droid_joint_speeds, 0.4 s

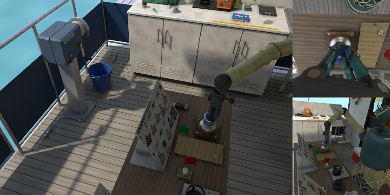R joints 151 56 33 121 -65 -74 -119, 597 -328 964, 1 0 -100, 25 97 1, 19. Torso joints 510. Camera 654 686 1960, 24 -70 -68, -95 -32 0

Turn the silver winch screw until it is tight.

[-0.12, 0.13, 0.16, -0.01, -0.09, -0.13, -1.37, 1.00, 0.001]
